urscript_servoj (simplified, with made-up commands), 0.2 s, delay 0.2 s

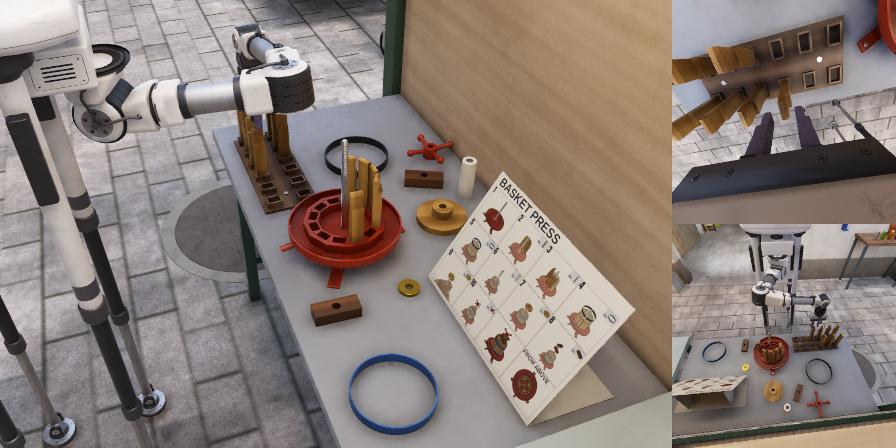R joints 24 97 -96 120 94 -81 95, 582 243 930, 0 0 -100, 1 -100 0, 30. Torso joints 683. Base. Camera 292 -1204 1798, 25 72 -64, 94 -34 -1
servoj([0.4248, 1.6974, -1.6714, 2.0971, 1.6345, -1.4182, 1.6552])
rq_move(185)
set_torso([0.683])
set_base([0.000, 0.000, 0.0000])

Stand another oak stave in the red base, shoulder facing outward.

servoj([0.4097, 1.6561, -1.7479, 2.0891, 1.5617, -1.3723, 1.6580])
set_torso([0.685])
